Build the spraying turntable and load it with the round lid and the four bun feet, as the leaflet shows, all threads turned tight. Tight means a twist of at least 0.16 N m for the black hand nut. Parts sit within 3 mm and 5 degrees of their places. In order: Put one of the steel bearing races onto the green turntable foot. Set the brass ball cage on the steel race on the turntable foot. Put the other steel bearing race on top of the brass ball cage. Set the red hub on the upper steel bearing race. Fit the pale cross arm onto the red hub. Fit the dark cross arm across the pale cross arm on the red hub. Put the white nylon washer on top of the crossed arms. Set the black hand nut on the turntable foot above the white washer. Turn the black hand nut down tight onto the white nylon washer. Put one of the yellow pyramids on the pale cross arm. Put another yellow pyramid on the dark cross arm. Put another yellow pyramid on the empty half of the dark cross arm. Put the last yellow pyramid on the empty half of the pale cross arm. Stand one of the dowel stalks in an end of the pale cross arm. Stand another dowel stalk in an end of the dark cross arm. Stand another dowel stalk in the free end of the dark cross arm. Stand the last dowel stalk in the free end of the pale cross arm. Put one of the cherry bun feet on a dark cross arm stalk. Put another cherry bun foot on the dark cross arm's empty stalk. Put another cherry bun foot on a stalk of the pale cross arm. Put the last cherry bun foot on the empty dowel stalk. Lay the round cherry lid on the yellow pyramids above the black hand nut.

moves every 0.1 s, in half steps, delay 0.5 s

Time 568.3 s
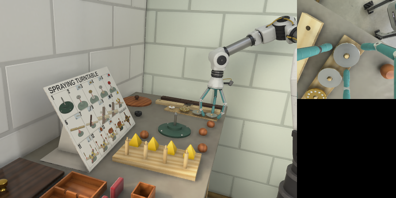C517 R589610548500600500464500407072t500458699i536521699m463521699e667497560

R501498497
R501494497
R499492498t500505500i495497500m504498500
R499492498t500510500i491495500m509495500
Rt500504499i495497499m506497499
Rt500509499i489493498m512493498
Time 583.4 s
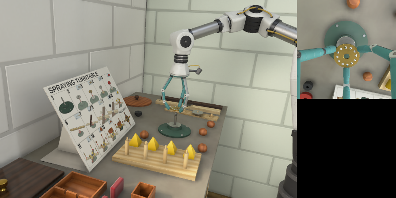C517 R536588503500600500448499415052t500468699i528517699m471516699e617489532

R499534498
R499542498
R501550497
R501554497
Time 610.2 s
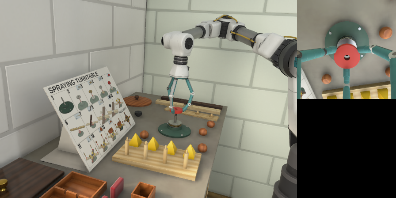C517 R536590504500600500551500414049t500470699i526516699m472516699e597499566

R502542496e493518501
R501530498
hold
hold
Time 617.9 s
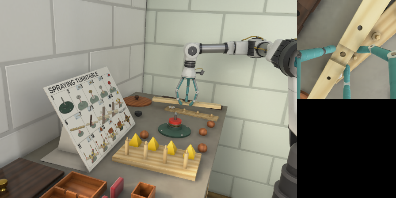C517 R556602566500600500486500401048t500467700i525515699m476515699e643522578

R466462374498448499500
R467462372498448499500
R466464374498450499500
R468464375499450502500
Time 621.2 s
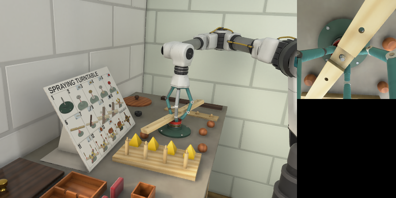C517 R538599502500600500571500430038t500469700i519512697m481512697e595514568

Rt500498500i506503501m493504501
Ri504502500
hold
Rm499500500
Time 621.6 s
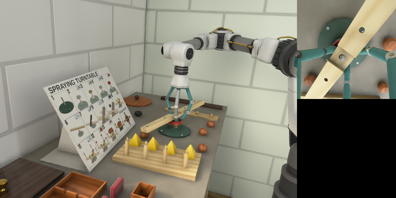C517 R538599502500600500571500430040t500469699i521513698m480513698e595514568

Rt500500499i502501500m499500500
hold
Rt500498500i503501500m497501500
Ri502501500
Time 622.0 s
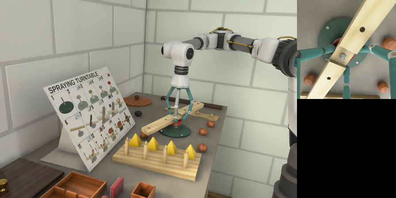C517 R538599501500600500571500430054t500466700i528516700m472517700e594514568

Rt500496500i504502500m496502499
Rt500497500m497502500
Rt500498500
hold
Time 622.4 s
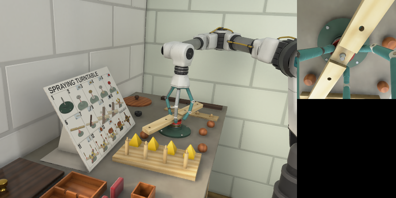C517 R538599501500600500571500430056t500464699i530517699m471517700e594514568

hold
hold
R501478498
R504458502500498500500t500498500i502501500m498501500
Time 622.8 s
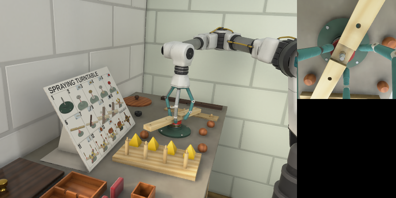C517 R538599501500600500571500430065t500461699i533519699m467519699e595514568

R508438520500488500500
R516434542500476500500i502501500
R524446567500464500500e574494532
R528466580500456500500e581498531
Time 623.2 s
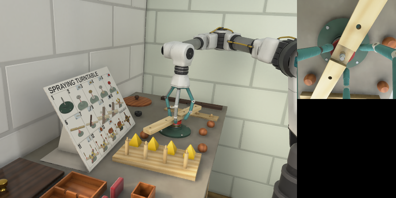C517 R538599501500600500571500430065t500460699i534519699m466519700e595514568

R532486586500452500500e589512533
R532496589500450500500e589518528
R533504592500450500500
R533508592501450498500
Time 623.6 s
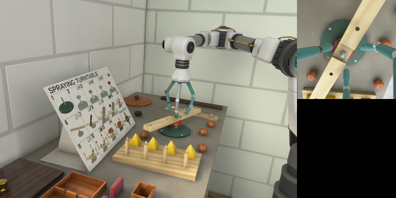C517 R539590505500600500576500435069t500459699i535520699m465520700e601511570

R532510591502450501500
R532510591502450501500
R532508591502450501500
R532508591500450500500
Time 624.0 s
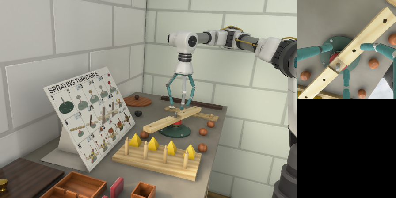C517 R543588519500600500590500457069t500459699i535520699m465520700e615513575

R532508591501450498500
R531510593500450500500
R532510591502448501500
R533508592502448501500
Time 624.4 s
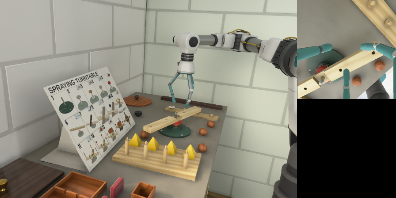C517 R548590534500600500599500484069t500459699i535520699m465520700e628517578

R533508592502448501500
R531508593502450501500
R532510591500450500500
R532508591500450500500
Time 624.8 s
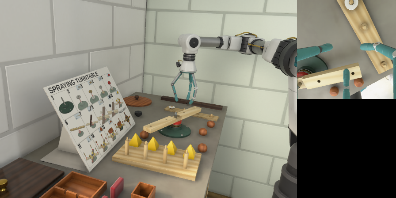C517 R553592549500600499599500511069t500459699i535520699m465520700e638520578

R532508591500450500500
R532508591502450501500
R532508591502450501500e531512493
R533510592502448501500e525512495
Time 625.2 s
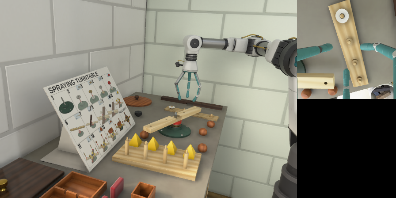C517 R558593564500600500592500538069t500459699i536520699m465520700e647522578

R533510592502448501500e521510495
R532508591502450501500e516506495
R531510588502452501500e506504497
R527514582502454501500e503504499
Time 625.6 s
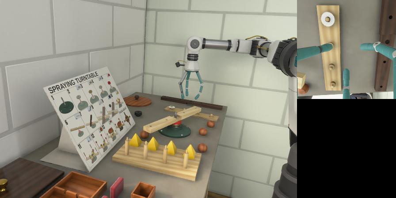C517 R563595579500600499578500562069t500459699i536520699m465520700e653523577

R524520567502462501500
R518522548501472498500
R513516527
hold
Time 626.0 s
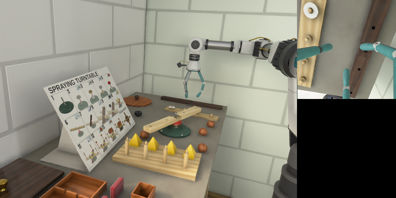C517 R567597594500600499558501581069t500459699i536520699m465520700e656525577

R504502502502498501500
hold
hold
hold
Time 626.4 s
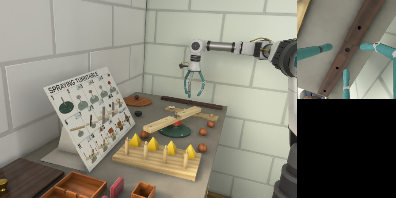C517 R571601605500600499541501591069t500459699i536520699m465520700e656525577

R502508496
R502520496
R502534496
R499542497
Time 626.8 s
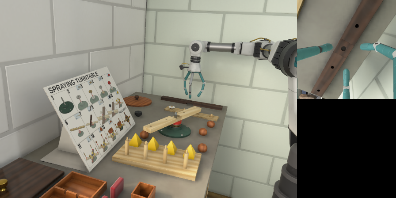C517 R571602606500600500539500592069t500459699i536520699m465520700e656525577

R499540497
R502534496
R502522496
hold
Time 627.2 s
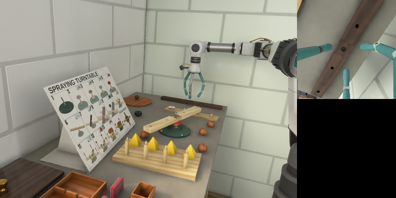C517 R571604606500600500539500592069t500459699i536520699m465520700e656525577

hold
Rt500503500i498499500m503499500
Rt500508500i493496500m508496500
Rt500501500i499500500m501499500
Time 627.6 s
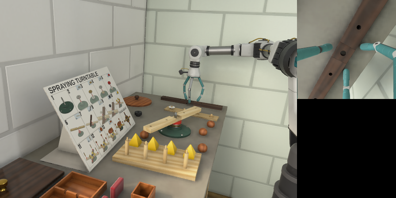C517 R571610606501600500539500592069t500459699i536520699m465520700e655525577

Rt500505499i493496499m507496498
Rt500507499i490494498m510494498
Rt500509499m510494498
Rt500507499m507495499
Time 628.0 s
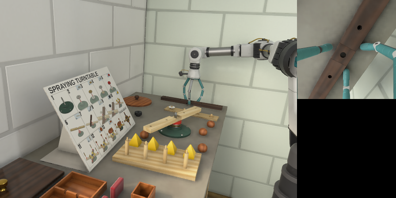C517 R571611606500600500539500592067t500460699i535520699m466520700e655525577

Rt500509499i496495499m504495499
hold
Rt500508499i497494499m503494499
hold
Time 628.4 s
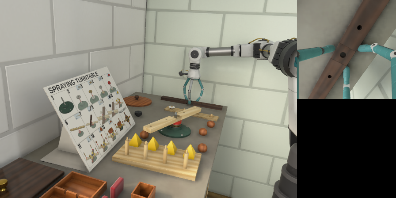C517 R571611606500600500539500592050t500466699i526516698m475516698e655525577

hold
R501476494i498494499m502493499
R499452488
R491426466500502500500
R481414436500506500500
R471420404500508500500i499494500m501494500
R463434381500510500500
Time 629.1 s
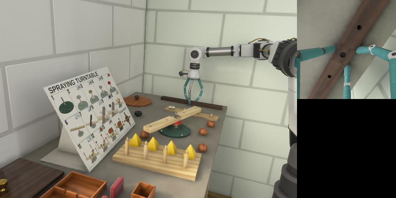C517 R571611606500600500539500592047t500467699i524516698m476516698e655525577

R458452365500512500500
R457464358498514499500
R454470354498514499500
R456472355498514499500
